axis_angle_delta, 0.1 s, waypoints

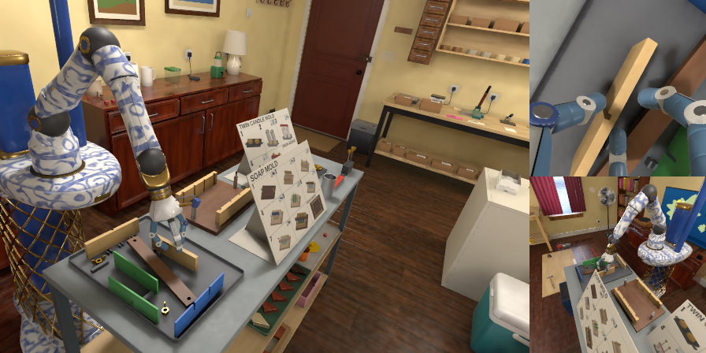R 574 23 907, 34 1 -94, 3 -100 0, 38, tips 0 -21 147, 26 15 147, -26 15 147. Base. Camera 1097 -512 1549, -40 79 -47, 85 51 13

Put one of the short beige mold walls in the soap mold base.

position: 0.0 0.0 -1.0; rotation: -0.49 0.35 0.80 1.1; thumb: 0.0 0.0 0.0; index: 0.0 0.0 0.0; middle: 0.0 0.0 0.0
base: 0.0 0.0 0.1
